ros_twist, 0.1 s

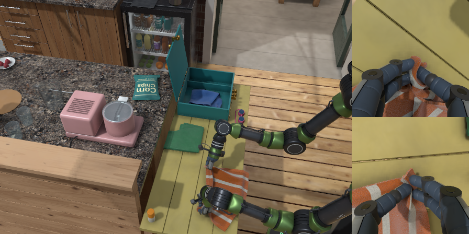R 633 -126 47, 18 0 -98, 0 -100 0, 0, tips 0 -7 144, 12 7 147, -12 8 146. L 635 125 48, 18 0 -98, 51 -86 9, 0, tips 0 15 144, 12 -2 146, -12 -1 146. Base. Camera 587 930 1472, 14 -68 -72, -98 -20 -1

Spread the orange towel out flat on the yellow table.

right_twist: {linear: {x: 0.124, y: -0.003, z: -0.011}, angular: {x: 0.02, y: 0.16, z: 0.01}}
right_gripper: {position: 0.000}
right_thumb: {thumb_x: 0.000, thumb_y: 0.000, thumb_z: 0.000}
right_index: {index_x: 0.000, index_y: 0.000, index_z: 0.000}
right_middle: {middle_x: 0.000, middle_y: 0.000, middle_z: 0.000}
left_twist: {linear: {x: 0.121, y: -0.003, z: -0.015}, angular: {x: -0.01, y: 0.09, z: 0.06}}
left_gripper: {position: 0.000}
left_thumb: {thumb_x: 0.000, thumb_y: 0.000, thumb_z: 0.000}
left_index: {index_x: 0.000, index_y: 0.000, index_z: 0.000}
left_middle: {middle_x: 0.000, middle_y: 0.000, middle_z: 0.000}
cmd_vel: {linear: {x: 0.000, y: 0.000}, angular: {z: 0.00}}
